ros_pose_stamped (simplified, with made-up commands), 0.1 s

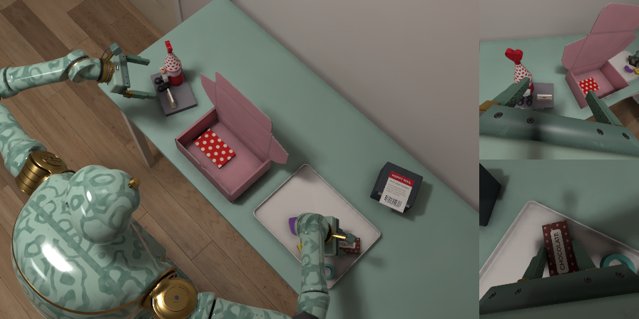R 563 -455 20, 35 -46 -82, -80 -60 0, 50. L 507 290 235, 67 -47 -58, -58 -81 -1, 110. Base. Camera 122 -410 1439, 29 25 -93, 67 -75 1
right_pose: {position: {x: 0.5633, y: -0.4546, z: 0.0196}, orientation: {x: 0.853, y: -0.426, z: 0.270, w: 0.135}}
right_gripper: {position: 0.0496}
left_pose: {position: {x: 0.5067, y: 0.2895, z: 0.2352}, orientation: {x: 0.845, y: -0.274, z: 0.439, w: 0.137}}
left_gripper: {position: 0.1100}
base: {forward: 0.0000, left: 0.0000, turn_left: 0.000}

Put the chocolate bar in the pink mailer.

right_pose: {position: {x: 0.5631, y: -0.4525, z: 0.0290}, orientation: {x: 0.857, y: -0.419, z: 0.271, w: 0.132}}
right_gripper: {position: 0.0471}
left_pose: {position: {x: 0.5070, y: 0.2894, z: 0.2352}, orientation: {x: 0.845, y: -0.274, z: 0.438, w: 0.137}}
base: {forward: -0.0001, left: 0.0000, turn_left: 0.000}
